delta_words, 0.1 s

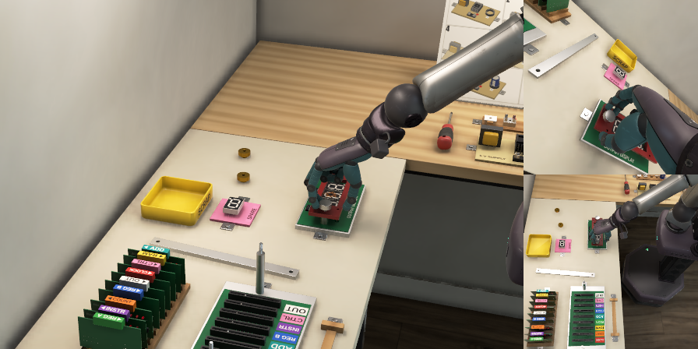R 150 837 1389, 0 100 0, -96 0 27, 40, tips 15 22 124, 24 79 126, 5 75 126, -10 40 66, -21 39 59. Base. Camera 898, 1 49 87, 100 -2 0

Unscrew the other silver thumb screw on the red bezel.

R right 3 down 1 near 22 tipaway 0 close 5t500500500i500493499m501496499r500500500l500500500 B500500500
